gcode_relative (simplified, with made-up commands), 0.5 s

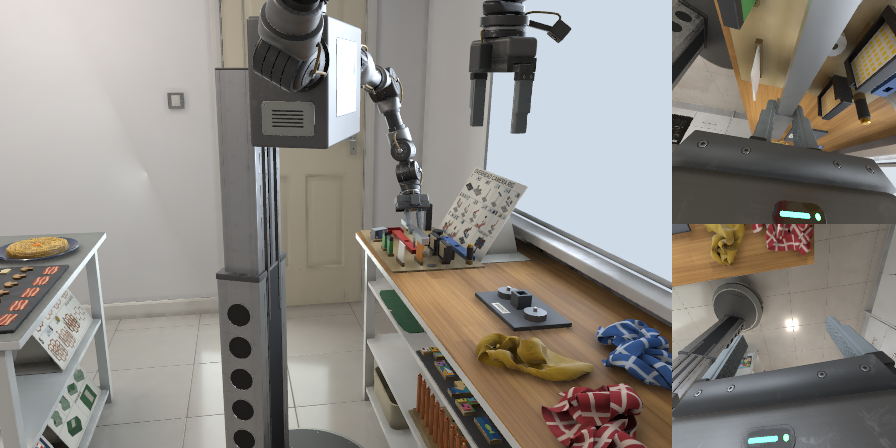R 459 -420 558, 0 0 -100, 48 -88 0, 110. L 263 513 119, 20 -48 -85, 93 38 1, 24. Base. Camera 420 -1325 629, -22 94 -26, 97 23 0

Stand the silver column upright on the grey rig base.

T2 G91 G1 X44.9 Y-43.3 Z21.4 A2.2 B-9.6 C-14.1 S0.0
